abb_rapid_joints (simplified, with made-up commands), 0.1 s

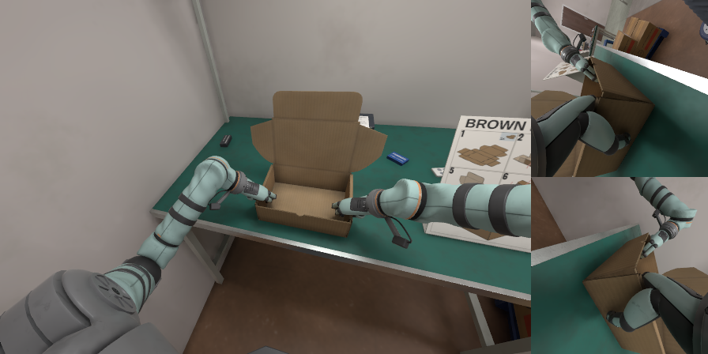R joints 109 25 -117 78 -27 12 89, 554 87 811, 41 11 -91, -25 97 1, 13, tips 13 27 103, 17 52 105, 3 54 104. L joints 15 38 11 112 93 -95 -39, 484 326 811, 40 12 -91, -31 95 -1, 7, tips 12 -30 102, 14 -49 104, 3 -51 103. Torso joints 190. Base. Head 34 35. Camera 168 50 1312, 56 45 -69, 54 -83 -11
T_ROB_R: MoveAbsJ [108.7,24.8,-116.8,77.8,-27.3,12.3,88.5], v10, fine, tool0;
T_ROB_R: g_MoveTo 13.0;
T_ROB_R: Set_thumb [12.5,27.4,103.3];
T_ROB_R: Set_index [17.4,51.6,104.6];
T_ROB_R: Set_middle [3.5,54.3,104.2];
T_ROB_L: MoveAbsJ [14.8,38.1,11.4,112.0,93.0,-94.5,-38.9], v10, fine, tool0;
T_ROB_L: g_MoveTo 7.3;
T_ROB_L: Set_thumb [11.6,-30.1,102.2];
T_ROB_L: Set_index [13.6,-49.2,103.7];
T_ROB_L: Set_middle [2.9,-50.7,102.9];
Set_torso [189.7];
Set_base [0.0,0.0,0.0];
Set_head [33.5,34.6];

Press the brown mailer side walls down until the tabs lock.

T_ROB_R: MoveAbsJ [108.7,24.9,-116.9,77.9,-27.2,12.2,88.6], v10, fine, tool0;
T_ROB_R: g_MoveTo 17.3;
T_ROB_R: Set_thumb [12.3,23.9,104.4];
T_ROB_R: Set_index [18.2,54.9,105.7];
T_ROB_R: Set_middle [3.2,54.5,104.3];
T_ROB_L: MoveAbsJ [14.8,38.1,11.4,112.0,92.9,-94.5,-38.9], v10, fine, tool0;
T_ROB_L: g_MoveTo 0.0;
T_ROB_L: Set_thumb [11.6,-32.6,101.5];
T_ROB_L: Set_index [14.7,-46.3,102.5];
T_ROB_L: Set_middle [3.0,-50.3,102.8];
